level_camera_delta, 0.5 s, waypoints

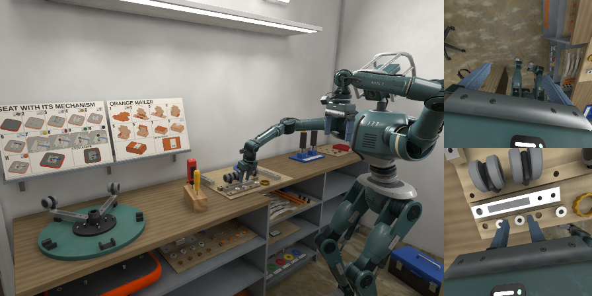R 128 550 1432, -16 96 22, 79 -1 61, 38. L 440 206 1013, 0 100 0, -26 0 97, 110. Base. Camera 1408, 0 25 97, 100 -1 0

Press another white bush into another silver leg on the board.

R501533500 L500500500 B500500500
